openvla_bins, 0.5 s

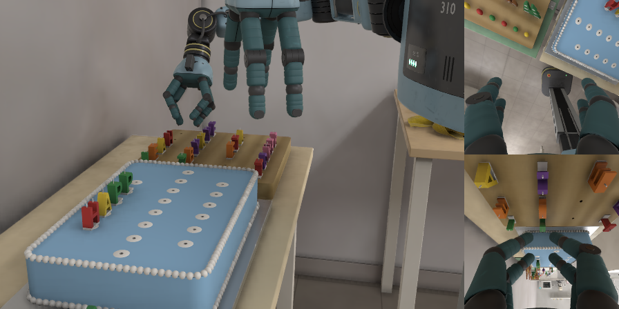R -98 -82 1260, -13 95 -30, 98 7 -20, 22, tips 18 -19 131, 19 19 131, -19 19 131, -19 -19 131. L 29 -68 620, -1 95 31, -20 -31 93, 112, tips 19 66 131, 19 -66 131, -19 -66 131, -19 66 131. Base. Camera 1314, 1 -95 -31

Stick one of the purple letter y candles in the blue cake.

135 141 155 128 128 128 51 128 128 128 128 128 128 128 128 128 128 128 128 128 128 128 128 128 128 255 128 128 128 128 128 128 128 128 128 128 128 128 128 128 128
